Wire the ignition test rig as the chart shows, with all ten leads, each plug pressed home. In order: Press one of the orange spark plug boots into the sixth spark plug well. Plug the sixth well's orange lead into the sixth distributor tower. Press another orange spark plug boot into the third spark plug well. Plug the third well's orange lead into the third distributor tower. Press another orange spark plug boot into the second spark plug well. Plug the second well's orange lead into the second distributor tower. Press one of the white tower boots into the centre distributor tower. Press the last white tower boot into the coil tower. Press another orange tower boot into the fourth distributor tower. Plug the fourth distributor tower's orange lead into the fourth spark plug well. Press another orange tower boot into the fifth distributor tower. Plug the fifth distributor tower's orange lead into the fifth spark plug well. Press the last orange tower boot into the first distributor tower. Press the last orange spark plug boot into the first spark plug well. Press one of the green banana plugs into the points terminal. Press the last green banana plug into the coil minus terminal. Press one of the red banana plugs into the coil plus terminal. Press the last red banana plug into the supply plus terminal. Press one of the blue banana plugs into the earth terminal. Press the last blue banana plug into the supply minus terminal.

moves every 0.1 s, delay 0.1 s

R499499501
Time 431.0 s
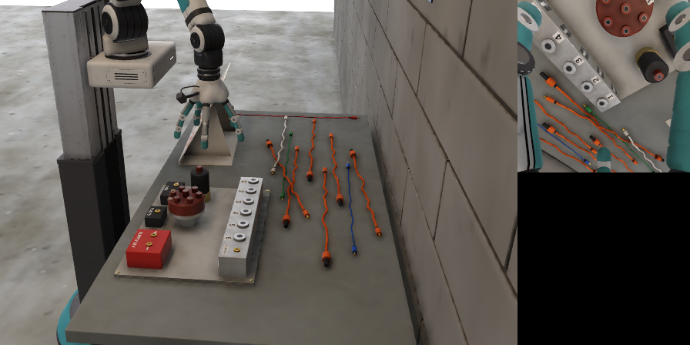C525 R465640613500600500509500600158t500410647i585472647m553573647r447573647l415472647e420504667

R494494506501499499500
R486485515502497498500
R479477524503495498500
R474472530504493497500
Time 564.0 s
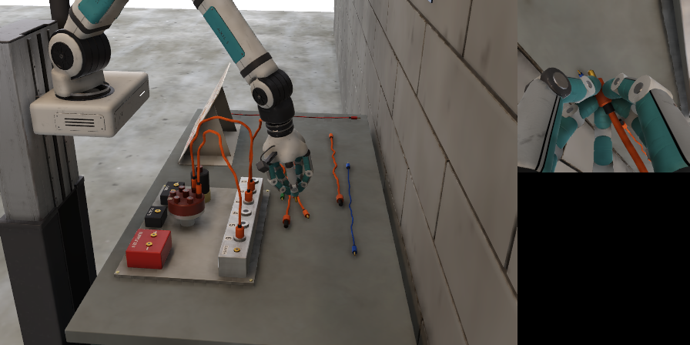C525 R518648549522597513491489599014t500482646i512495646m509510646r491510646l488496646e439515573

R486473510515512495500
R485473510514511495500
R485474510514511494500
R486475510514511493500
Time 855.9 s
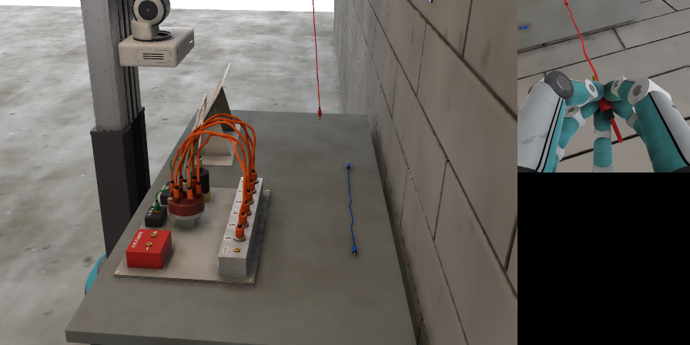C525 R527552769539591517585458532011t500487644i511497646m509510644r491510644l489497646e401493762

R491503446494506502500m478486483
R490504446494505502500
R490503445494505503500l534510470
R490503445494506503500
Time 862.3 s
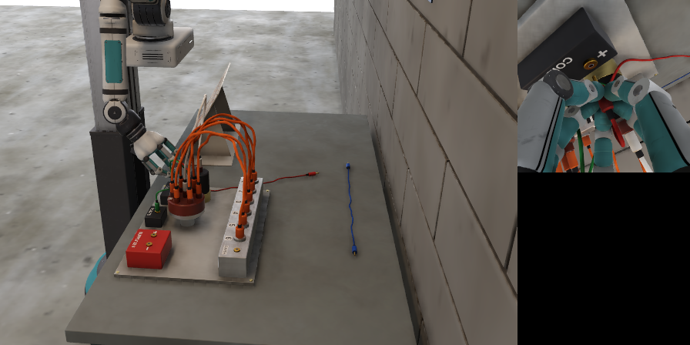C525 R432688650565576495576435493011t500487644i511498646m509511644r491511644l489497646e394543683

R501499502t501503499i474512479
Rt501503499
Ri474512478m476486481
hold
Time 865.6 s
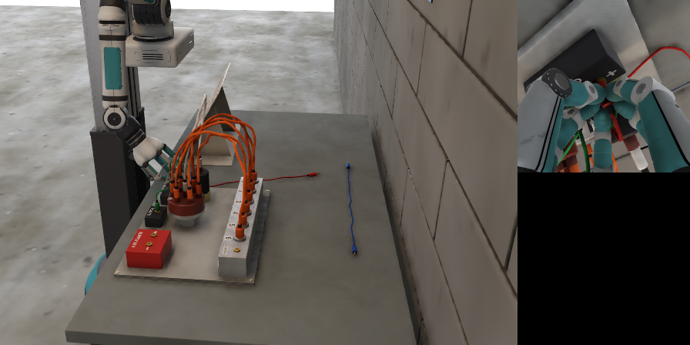C525 R430692651563577495577436494015t500488641i512498645m511513645r489514645l487498646e393547681

R483479502t500494503i507497501m502503501l494497501
R482478503t500493503i508496501m502503501r498503501l492496500
R489485502t500493503i507496501m501503501l494496500
Rt500495503m501502501r499503502
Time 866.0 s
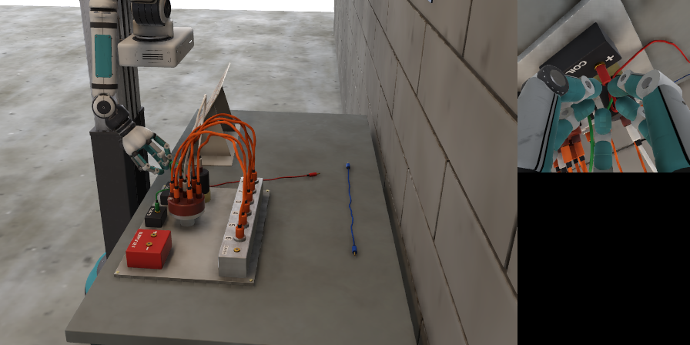C525 R422684651564577494577436494024t500482644i519495646m513516645r487516645l481495646e389539685

R501500501i502498501m501502501l498498501
R501500501
R500497501t500499500
R498483502501502500500t500499500
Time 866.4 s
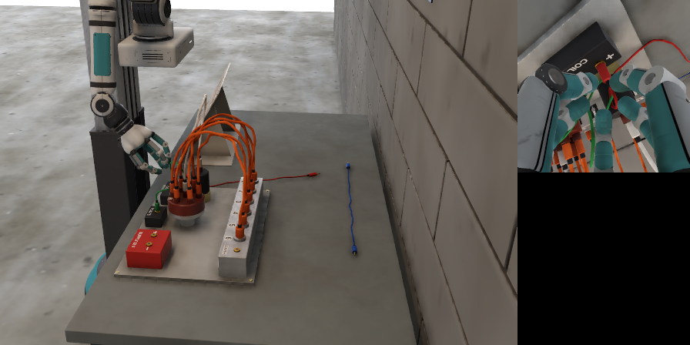C525 R422683651564577495577436494029t500478646i522493647m514518646r487518647l478493647e388538686

R497467503502506501500
R501454504504511501500
R506448505506515501500
R509447504507516501500
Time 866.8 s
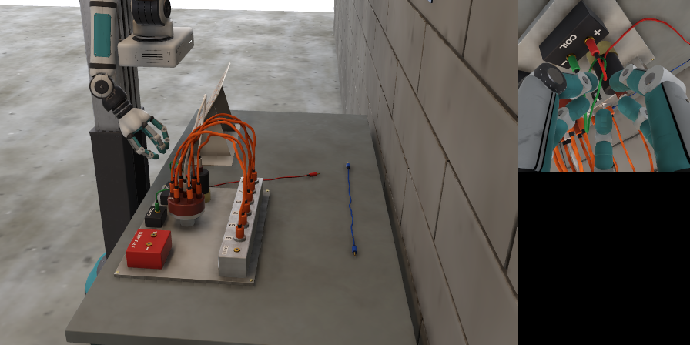C525 R422668652562578491576438482030t500477646i522493647m514518646r487518647l478493647e389527693

R511447504508516500500
R511447504508517500500
R512447505507517501500
R515448506507516501500
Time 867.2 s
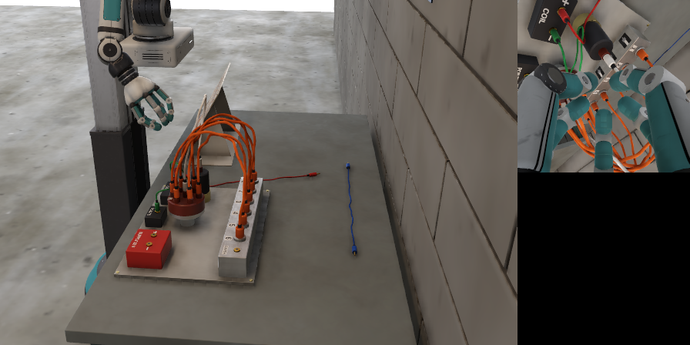C525 R426645654557580484569442457030t500477646i522493647m514518646r487518647l478493647e395509712

R519449507508516500500
R524452508508517500500
R530456510507517500500
R536462512507517501500
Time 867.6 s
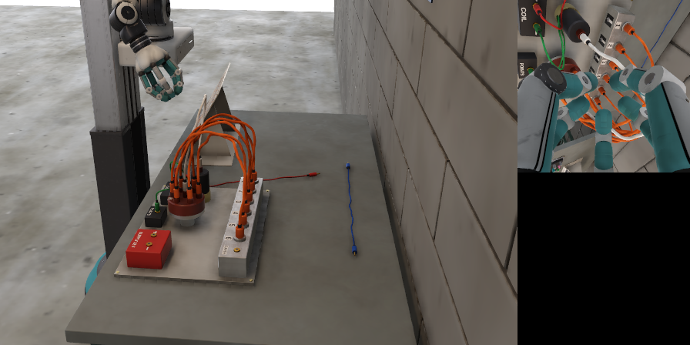C525 R435624656552583479556449435030t500477646i522493647m514518646r487518647l478493647e402497735

R540467513508517501500
R543474513508516500500
R544480513507516500500
R544485514506516500500
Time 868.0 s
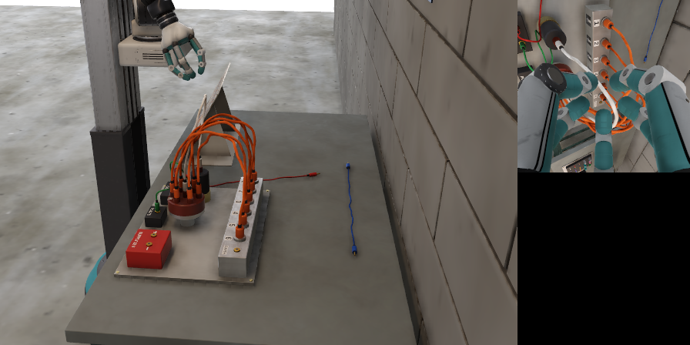C525 R454610663544587476536458417030t500477646i522493647m514518646r487518647l478493647e404494755

R543489514506515500500
R543492513507514500500
R544494513507515500500
R545496514507515500500
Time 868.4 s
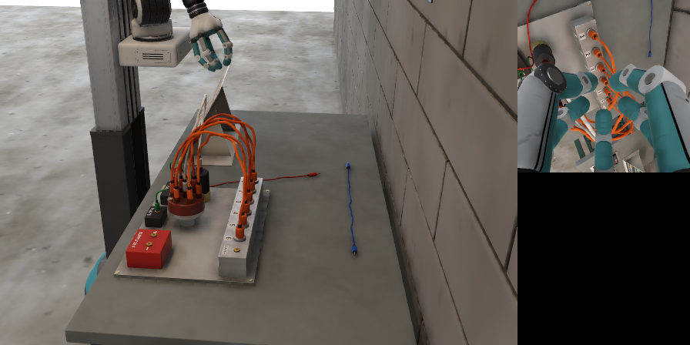C525 R473607669537589475517467407030t500477646i522493647m514518646r487518647l478493647e406494756

R546498515507515500500
R546501515507516500500
R548504515507517500500
R550506515507517500500
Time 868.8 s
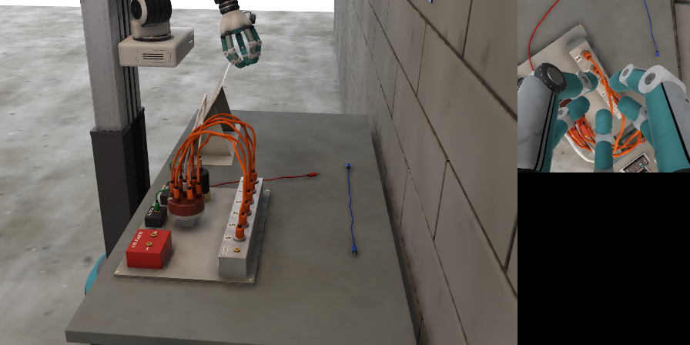C525 R493607675530592476495476403030t500477646i522493647m514518646r487518647l478493647e413495751

R550510516507517500500
R548515516507517500500
R546521515508517500500
R544525514508517500500
